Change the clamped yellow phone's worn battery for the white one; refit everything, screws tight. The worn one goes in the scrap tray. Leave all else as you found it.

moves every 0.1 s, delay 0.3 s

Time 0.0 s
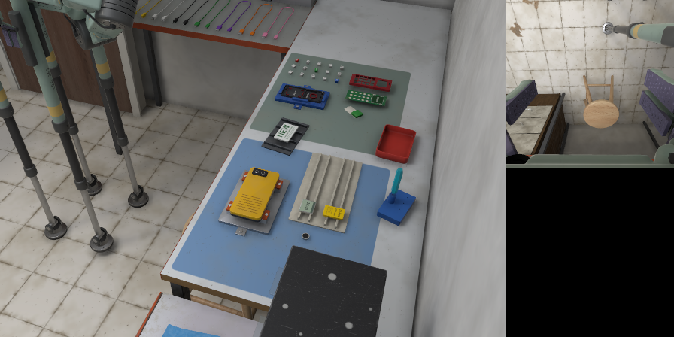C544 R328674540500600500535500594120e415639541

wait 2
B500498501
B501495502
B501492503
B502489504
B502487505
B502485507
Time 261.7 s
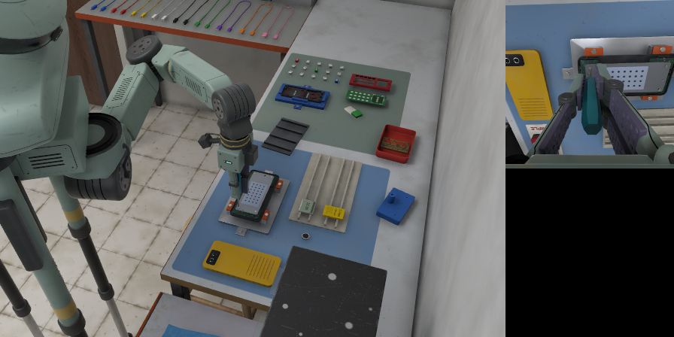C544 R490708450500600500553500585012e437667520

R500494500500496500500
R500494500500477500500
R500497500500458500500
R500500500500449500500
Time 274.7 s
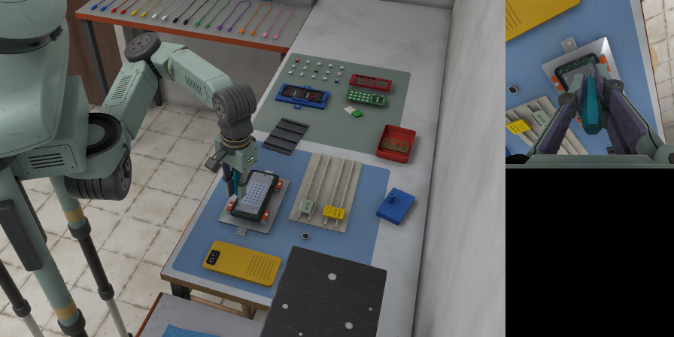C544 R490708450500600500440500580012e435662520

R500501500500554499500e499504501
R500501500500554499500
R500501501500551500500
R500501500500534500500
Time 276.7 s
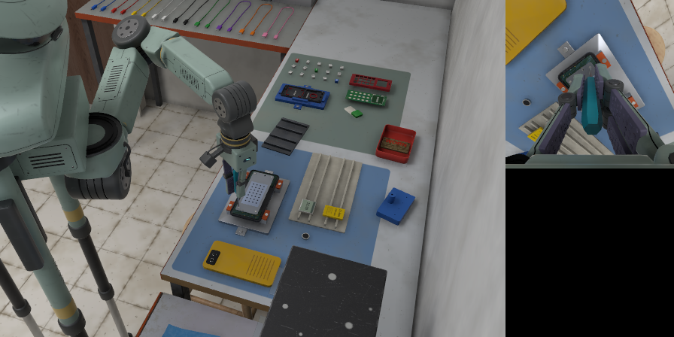C544 R490707450500600500437500578012e430648517

R500501498
R500501500
R499501502
R499501500
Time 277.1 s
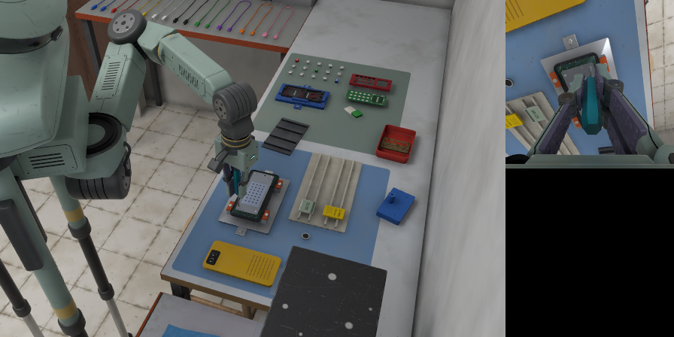C544 R490708450500600500420500560012e429645516

R499501498
R499501499
R499500502
R500500502
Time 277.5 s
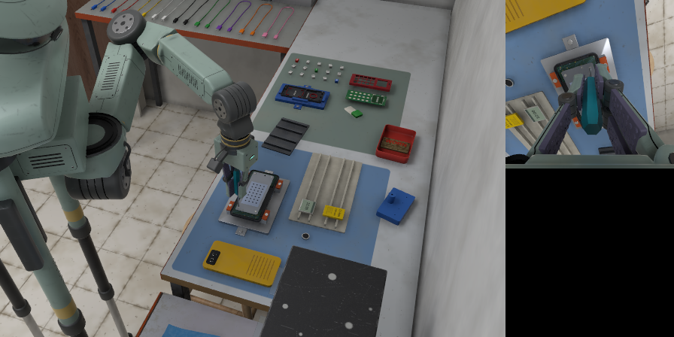C544 R490708450500600500420500560012e428645516

R501501500
hold
hold
hold
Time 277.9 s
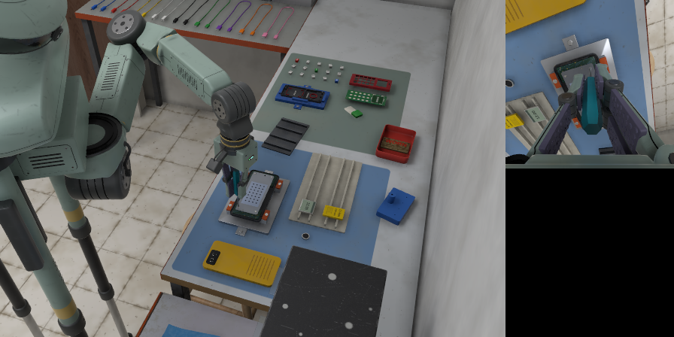C544 R490708450500600499420501560012e428646516

R500501500500520500500
R500501500500539500500
R500501500500547500500
R500501500499547500500
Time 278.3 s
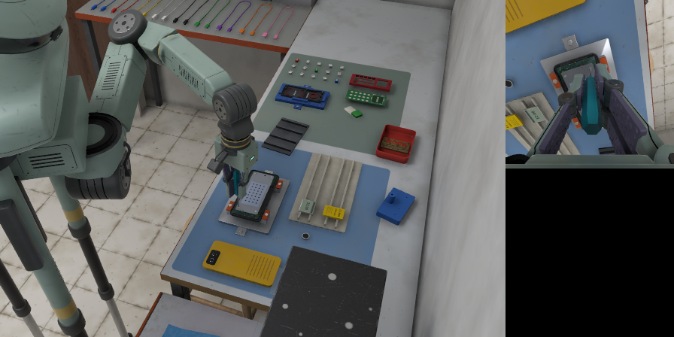C544 R490708450500600500420500560012e429645516

R500501500499548500500
R500501500500545499500
R500501500500530499500
hold
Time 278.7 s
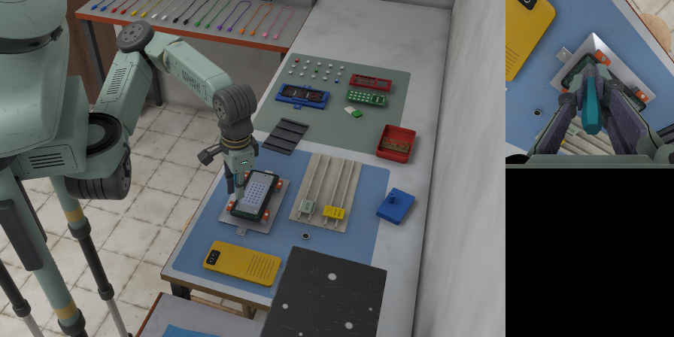C544 R490708450500600500469500595012e432655518

hold
R500501500500501500500
R500500500
R500496500500500500500
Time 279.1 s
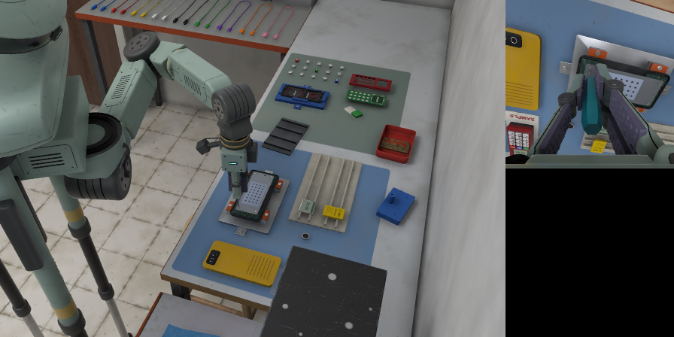C544 R490708450500600500511500599012e434662520

R500492500500497500500
R501489500500486500500
R502492499500475500500e496480496
R503496499500463500500e494476495
